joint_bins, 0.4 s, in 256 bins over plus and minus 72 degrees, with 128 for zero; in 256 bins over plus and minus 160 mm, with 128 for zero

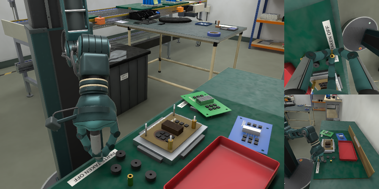R joints 11 -1 116 -10 -76 -165, 421 -89 47, 0 0 -100, -89 46 0, 7, tips 0 -11 152, 11 6 152, -10 6 152. Torso joints 705. Base. Camera 842 -242 428, -75 49 -46, 55 84 0

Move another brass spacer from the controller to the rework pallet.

128 128 127 128 129 129 0 128 128 128 128 127 128 128 128 129 128 128 128 128
